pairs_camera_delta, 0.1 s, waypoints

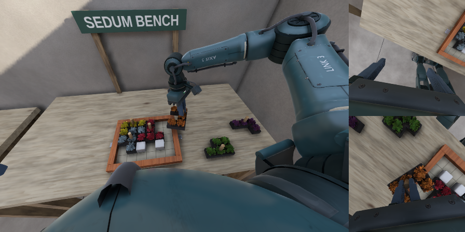R 36 -21 526, 17 73 66, -49 64 -58, 13. L -435 130 235, 0 67 74, 94 -25 23, 110. Base. Head -20 48. Camera 1356, 0 -67 -74

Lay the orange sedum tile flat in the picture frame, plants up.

R: position x=-29 y=+32 z=-28 rotation rx=+0.0 ry=+13.1 rz=+14.5 grip=-13 | L: position x=+0 y=+0 z=+0 | base forward=+0 left=+0 turn_left=+0.0 | head pan=+0.9 tilt=+0.1
